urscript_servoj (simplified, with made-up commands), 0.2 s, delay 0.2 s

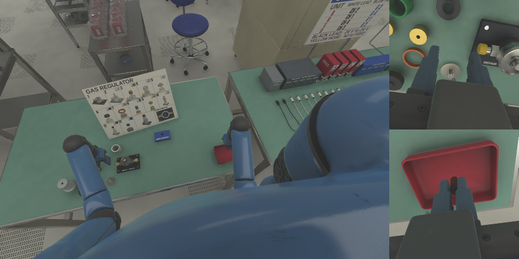R joints 24 -11 111 0 -100 -14, 342 -329 71, 0 0 -100, -17 -99 0, 11. L joints 10 12 86 0 -98 -20, 505 289 76, 0 0 -100, -17 -99 0, 41. Torso joints 794. Base. Camera 91 -25 882, 45 -19 -87, -39 -92 0
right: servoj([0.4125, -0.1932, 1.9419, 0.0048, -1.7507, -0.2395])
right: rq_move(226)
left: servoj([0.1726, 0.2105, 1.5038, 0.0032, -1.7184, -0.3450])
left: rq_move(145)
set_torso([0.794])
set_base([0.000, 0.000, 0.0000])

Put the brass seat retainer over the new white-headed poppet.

right: servoj([0.4135, -0.1933, 1.9419, 0.0047, -1.7507, -0.2406])
right: rq_move(255)
left: servoj([0.2850, 0.2745, 1.3275, -0.0016, -1.6018, -0.4581])
